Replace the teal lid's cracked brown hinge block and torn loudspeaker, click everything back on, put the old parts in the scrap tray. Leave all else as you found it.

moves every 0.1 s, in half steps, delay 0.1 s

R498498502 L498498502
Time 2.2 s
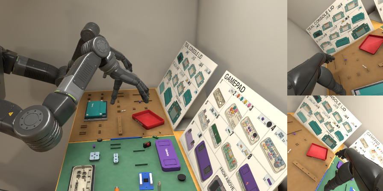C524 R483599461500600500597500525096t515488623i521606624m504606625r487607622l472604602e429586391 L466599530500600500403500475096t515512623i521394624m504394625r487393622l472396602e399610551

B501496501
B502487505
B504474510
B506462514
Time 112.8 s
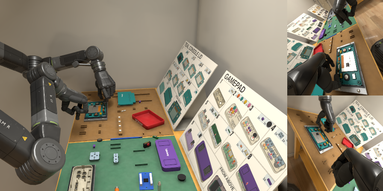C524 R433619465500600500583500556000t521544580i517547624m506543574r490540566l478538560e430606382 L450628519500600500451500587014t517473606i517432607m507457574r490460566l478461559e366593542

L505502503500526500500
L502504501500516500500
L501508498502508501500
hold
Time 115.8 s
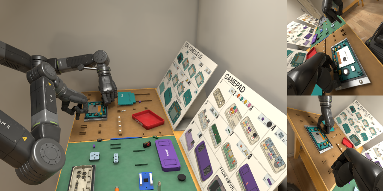C524 R433619465500600500583500556000t521544580i517547624m506543574r490540566l478538560e430606382 L451634520500600500468500595008t517470606i518439607m507457573r490460565l479461558e371593539

Lm500500497r500500497l500500498
Lm500500497l500500498
Lm500500497r500500497l500499498
Lt500497498m500500497r500500497l501499498
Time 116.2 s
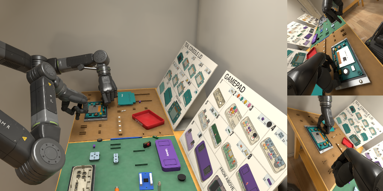C524 R433619465500600500583500556000t521544580i517547624m506543574r490540566l478538560e430606382 L451633520500600500468500595007t518469606i518438608m507457569r490460561l479460555e371593539

hold
L498498499m500500497r500499497l500499498
L498494499
L498490499
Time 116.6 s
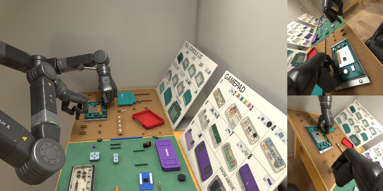C524 R433619465500600500583500556000t521544580i517547624m506543574r490540566l478538560e430606382 L451633520500600500468500595007t518469607i518438608m507457566r491460558l479459553e372593539

L498482499i501506497m500499498r499499499l500499499
L501474496
L511468488501494498500t500499499i501504497r499498500
L524466478500486500500t500500499i501503498m500500501r500499501l500501501
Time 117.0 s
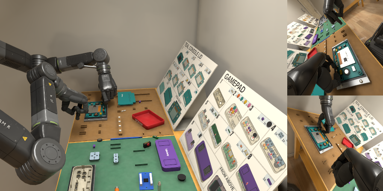C524 R433619465500600500583500556000t521544580i517547624m506543574r490540566l478538560e430606382 L451631520500600500468500595007t518469606i518438608m507456564r490458557l478458551e372592540

L548470460500476500500m500500503r500500502l501502502
L568478445500466500500r500501503l501502503
L582486432500462500500i500503499m500500503
L587488431501458498500
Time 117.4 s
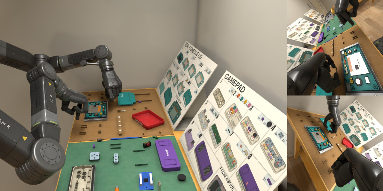C524 R433619465500600500583500556000t521544580i517547624m506543574r490540566l478538560e430606382 L460626514500600500455500589008t518470606i519438608m507456566r490458558l479460553e377591537

L588490429501458498500t500498499i500504498
L588494429501458498500m500500499r500500499l500500499
L588498429501458498500t500497499i501505498r500499499l500499499
L590500430501458498500m500500498r500499498l500499498
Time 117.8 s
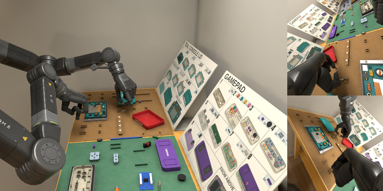C524 R433619465500600500583500556000t521544580i517547624m506543574r490540566l478538560e430606382 L477625501499600500432500573008t518469606i518438608m507456567r490459560l479460554e388590527

L586502433501460498500i501505497m500500497r500499498
L577502439501462498500r500499498l500499498
L563506449501468498500m500499498r500499498
L551508460501474498500
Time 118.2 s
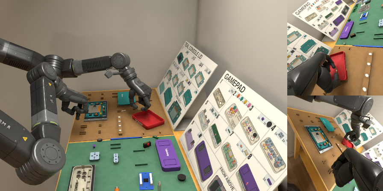C524 R433619465500600500583500556000t521544580i517547624m506543574r490540566l478538560e430606382 L492625489499600500417500555007t518469607i518439608m507456565r490458558l478459552e399586513

L534510475501482498500
L520510485501488498500
Lt499497498i501504498
Lt499499499i501503499m500500501r500500501l501501501
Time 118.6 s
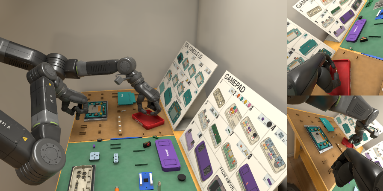C524 R433619464500600500583500556000t521544580i517547624m506543574r490540566l478538560e430606382 L502627482499600500409499541008t518470607i518439607m507455563r490457556l478458551e404582505

Lm500501502r500501502l501501502
Li500503499m500501503r500501503
L498498499m500501503l500501502
hold
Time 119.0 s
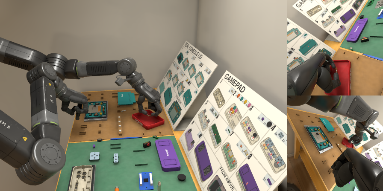C524 R433619465500600500583500556000t521544580i517547624m506543574r490540566l478538560e430606382 L502628482500600500408500540008t517470607i518439608m507456565r490458558l479459552e404582505

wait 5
L497498501
hold
L496498502
hold
hold
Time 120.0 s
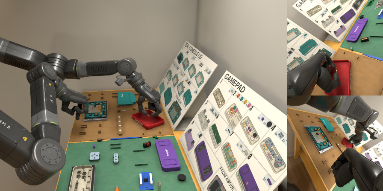C524 R433619464500600500583500556000t521544580i517547624m506543574r490540566l478538560e430606382 L502628482500600500408500540007t517470607i518439608m507456567r490458559l478460554e404582505

hold
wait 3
L498508499
L500520500
L500530500
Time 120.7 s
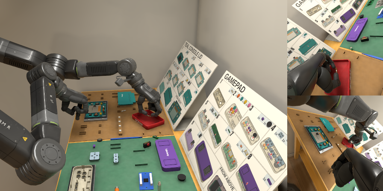C524 R433619465500600500583500556000t521544580i517547624m506543574r490540566l478538560e430606382 L502629482500600500408500540007t517470607i518439608m507456567r490458559l478460554e404582505

L500526500e501498498
L498520499e501496503
L499510502e501494506
hold
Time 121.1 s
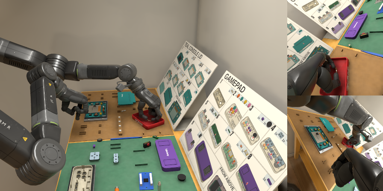C524 R433619464500600500583500556000t521544580i517547624m506543574r490540566l478538560e430606382 L503634482500600500408500540007t517470607i518439608m507456567r490458559l478460554e405582504

hold
L498498499
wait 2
Li500501499
Lt499500500i500501500
Lt500501500i500499500
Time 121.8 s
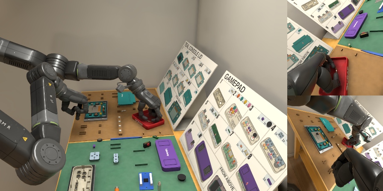C524 R433619465500600500583500556000t521544580i517547624m506543574r490540566l478538560e430606382 L503635482500600500408500540007t517469607i518439608m507456567r490458559l478460554e405582504

Lt500502500i500498500
hold
Li500498500m500500503r500500502l500500502
Lt501500500m500500505
Lm500500505
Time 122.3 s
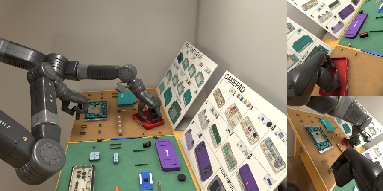C524 R433619465500600500583500556000t521544580i517547624m506543574r490540566l478538560e430606382 L503635482500600500408500540010t517471607i518437608m507456568r490458560l478460554e405582504

Lm500500504r500500502l500500502
Lt500499500
Lr500500502
L497496501m500500501r500500502l501500502
L497490501
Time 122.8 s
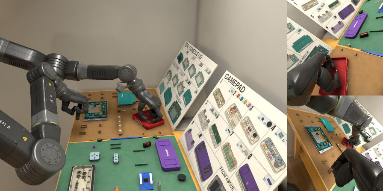C524 R433619465500600500583500556000t521544580i517547624m506543574r490540566l478538560e430606382 L503635482500600500408500540010t518471607i518436608m507456573r490458563l478460557e405582504

L497484501r500501501
L498476499r500501501l500501501
L497472501t500497499i500503500r500502502
L494466506500504500500i500502499r500501501
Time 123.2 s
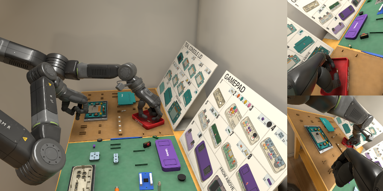C524 R433619465500600500583500556000t521544580i517547624m506543574r490540566l478538560e430606382 L503633482500600500408500540009t518470607i518436608m507456574r490459565l479460559e405582505

L486464514500512500500t500493497i501507497m500500498r500500499l501500498
L468466529500522500500t500500499i500501499m499500500r499500500l501500500
L452472543500530500500t500496498i501505498m500500498r500500499l500500499
L439482555500536500500t500502502i500498502m500500501r500500501l500500501
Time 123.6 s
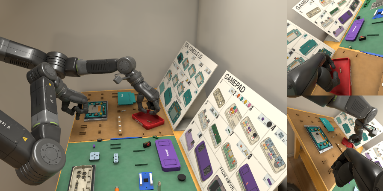C524 R433619464500600500583500556000t521544580i517547624m506543574r490540566l478538560e430606382 L500626484500600500412500547002t518465605i518441606m507457573r490460565l479461558e403581509

L434490559500538500500t500499500i500502500
L432496562500540500500t500502502i499497502
L434502559499540502500
L437508554499538502500
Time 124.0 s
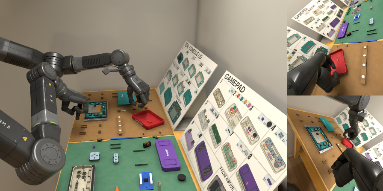C524 R433619465500600500583500556000t521544580i517547624m506543574r490540566l478538560e430606382 L488624496501600501425500567002t518466606i518441607m507457574r490460566l479461559e396585521

L444514547499534502500t500501500
L455518538499528502500
L468522527499522502500
L483520515500514500500
